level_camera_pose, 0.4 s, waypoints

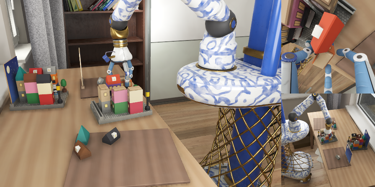R -78 341 1009, 5 100 -4, -38 5 92, 60, tips 0 -47 147, 28 17 146, -28 17 147. Base. Camera 447, 0 37 93, 100 1 0
R481585502505600496462505592060t500500500i500500500m500500500 B500500500

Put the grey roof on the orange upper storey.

R481583502505600496462505592057t500502500i499499500
